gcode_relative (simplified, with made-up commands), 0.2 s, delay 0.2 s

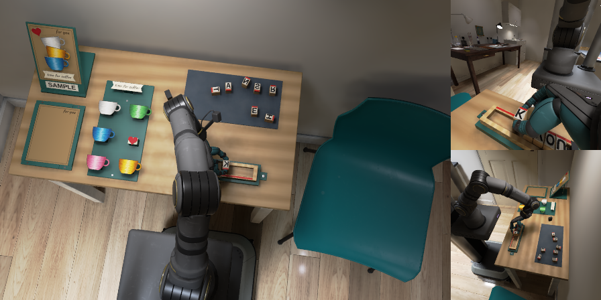R 381 -51 879, 3 -63 -77, -100 -4 -1, 12, tips 13 22 104, 13 55 105, 6 38 53. Base. Camera 122 -77 2068, 25 2 -97, 13 -99 1

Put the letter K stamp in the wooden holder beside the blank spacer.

G91 G1 X0.0 Y0.0 Z0.0 A0.0 B0.0 C0.0 S0.0
